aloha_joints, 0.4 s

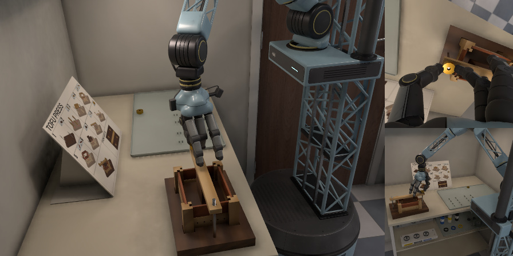R joints -17 44 28 97 -25 46 -49, 614 428 165, -2 2 -100, -27 96 2, 23, tips 0 -25 175, 30 95 176, 0 22 177, -30 94 176. Torso joints 580. Camera 752 1290 687, -13 -87 -48, -98 18 -4
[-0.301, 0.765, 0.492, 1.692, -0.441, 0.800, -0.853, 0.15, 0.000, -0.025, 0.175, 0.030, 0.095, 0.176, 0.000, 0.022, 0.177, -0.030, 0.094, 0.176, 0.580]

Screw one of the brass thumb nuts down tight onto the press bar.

[-0.432, 0.722, 0.302, 1.704, -0.266, 0.742, -0.229, 0.06, 0.000, -0.008, 0.169, 0.030, 0.095, 0.176, 0.000, -0.006, 0.165, -0.030, 0.095, 0.176, 0.580]
